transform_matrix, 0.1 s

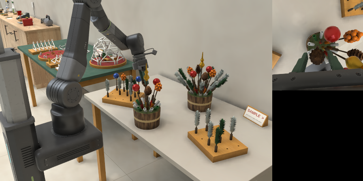R 513 14 221, 1 -33 -94, -34 -89 31, 52. Base. Camera -312 -1103 756, 52 76 -39, 82 -57 -3
matrix: 0.939 -0.345 0.013 0.513 -0.321 -0.887 -0.331 0.014 0.126 0.306 -0.944 0.221; gripper: 0.052
base: 0.000 0.000 0.000

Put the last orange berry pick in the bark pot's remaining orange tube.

matrix: 0.938 -0.345 0.016 0.520 -0.322 -0.889 -0.325 0.029 0.126 0.300 -0.946 0.251
